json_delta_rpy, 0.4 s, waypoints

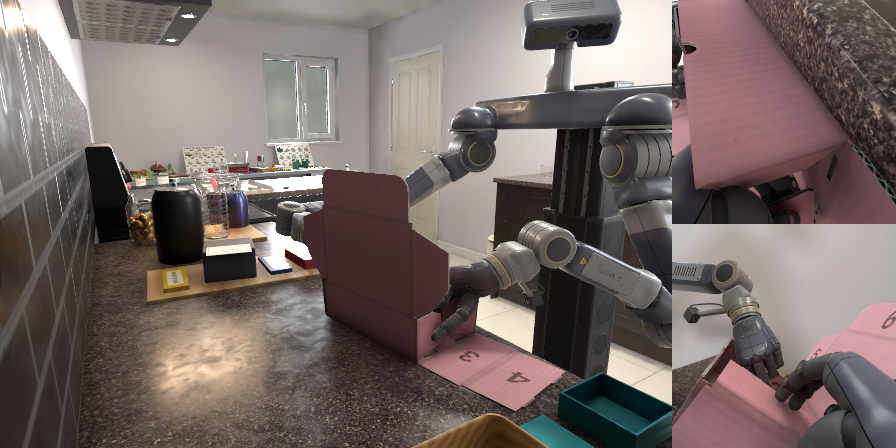R 558 -38 70, -10 65 -75, -12 74 66, 54, tips 15 13 124, 24 82 125, 6 83 125, -10 40 64, -21 39 57. L 547 172 31, 80 28 -53, -29 96 7, 0, tips 13 -39 124, 24 -51 125, 5 -50 123, -10 -43 56, -22 -42 51. Base. Camera 974 643 350, -47 -86 -22, -88 48 -2

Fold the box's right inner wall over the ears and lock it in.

{"right": {"position": {"x": 1.1, "y": 0.8, "z": -6.3}, "rotation": {"roll": -14.9, "pitch": -2.5, "yaw": 0.5}, "grip": 0.44, "thumb": {"thumb_x": 0.0, "thumb_y": 7.2, "thumb_z": -0.4}, "index": {"index_x": -0.2, "index_y": -7.3, "index_z": -0.4}, "middle": {"middle_x": 0.0, "middle_y": -5.3, "middle_z": 0.0}, "ring": {"ring_x": -0.1, "ring_y": 0.1, "ring_z": -0.1}, "little": {"little_x": 0.2, "little_y": 0.0, "little_z": 0.3}}, "left": {"position": {"x": 1.3, "y": -0.8, "z": -11.9}, "rotation": {"roll": 0.5, "pitch": -0.3, "yaw": -0.3}, "thumb": {"thumb_x": 7.1, "thumb_y": -35.7, "thumb_z": -19.2}, "index": {"index_x": -6.0, "index_y": 18.4, "index_z": -9.6}, "middle": {"middle_x": -0.7, "middle_y": 14.9, "middle_z": -8.7}, "ring": {"ring_x": -0.2, "ring_y": 0.6, "ring_z": -0.1}, "little": {"little_x": 0.7, "little_y": 0.8, "little_z": 0.3}}, "base": {"forward": 0.0, "left": 0.1, "turn_left": 0.0}}
